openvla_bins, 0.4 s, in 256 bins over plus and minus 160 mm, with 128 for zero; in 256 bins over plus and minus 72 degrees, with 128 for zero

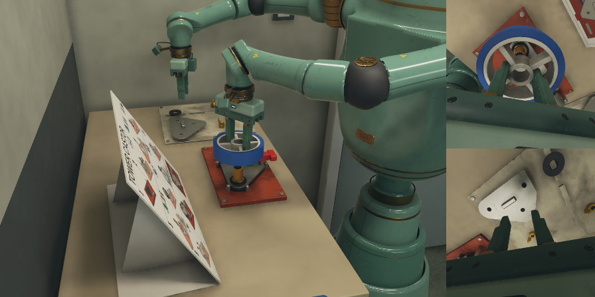R -129 -181 1401, 1 88 47, 15 -47 87, 35. L 38 -12 1062, 0 88 48, -78 -30 55, 37. Base. Camera 625, 0 -88 -47

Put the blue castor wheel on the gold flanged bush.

103 129 191 128 138 134 81 128 128 128 128 128 128 0 128 128 128
